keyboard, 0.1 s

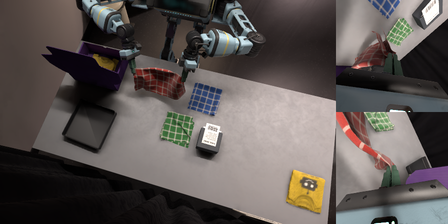R -234 1156 603, 11 69 -72, -48 -59 -64, 2. L 34 1099 521, -23 82 -53, 22 -49 -85, 2. Base. Camera 2142, -4 95 30, 100 4 0

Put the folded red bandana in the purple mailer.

R> a2 r1 w1 q1 j2 x2 L> d2 f6 k2 e3 l1 x1
